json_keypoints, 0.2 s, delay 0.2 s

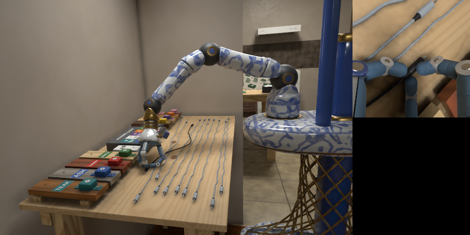R 579 356 6, -4 55 -83, 85 45 26, 15, tips 0 -15 131, 15 8 132, -12 7 130. Base. Camera 245 1155 395, 25 -94 -23, -97 -24 -6
{"arm": {"points": [584.5, 289.9, 106.2, 564.5, 348.4, 1.9, 594.0, 364.0, 10.8], "thumb": [0.0, -15.1, 130.7], "index": [14.8, 8.4, 131.9], "middle": [-11.9, 6.8, 130.3]}, "base": [0.0, 0.0, 0.000]}

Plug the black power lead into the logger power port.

{"arm": {"points": [585.6, 289.7, 102.3, 560.0, 345.4, -3.6, 600.4, 366.8, 8.5], "thumb": [0.0, -21.9, 133.7], "index": [16.3, 9.1, 132.7], "middle": [-21.2, 11.8, 134.4]}, "base": [0.1, -0.1, 0.000]}
